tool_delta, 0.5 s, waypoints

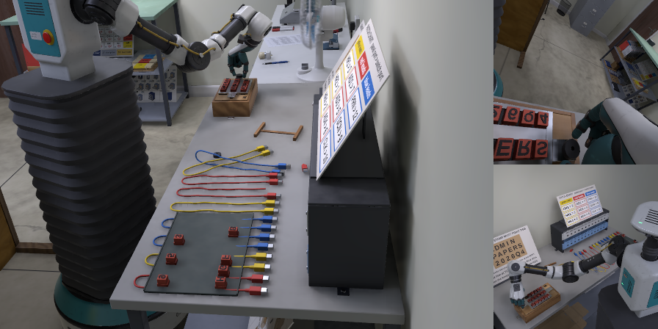R -72 642 1920, 0 100 1, -82 -1 58, 19, tips 15 23 124, 15 70 125, 6 43 74, -10 40 66, -21 39 59. Base. Camera 1570, -3 48 88, 100 7 0

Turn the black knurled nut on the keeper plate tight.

R499499500501500501490t500508500i500496500m499500500r500500500l500500500 B500500500
